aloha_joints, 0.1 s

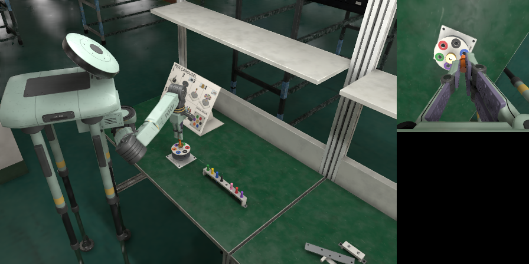R joints 94 110 -54 133 -52 100 94, 486 -88 985, 1 -1 -100, -71 -71 0, 8. Torso joints 586. Base. Camera 199 -1408 2013, 22 77 -60, 96 -28 0
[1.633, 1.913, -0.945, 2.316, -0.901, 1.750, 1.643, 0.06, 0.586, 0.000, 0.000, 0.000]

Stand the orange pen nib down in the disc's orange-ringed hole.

[1.610, 1.918, -0.917, 2.390, -0.856, 1.709, 1.686, 0.05, 0.586, 0.000, 0.000, 0.000]
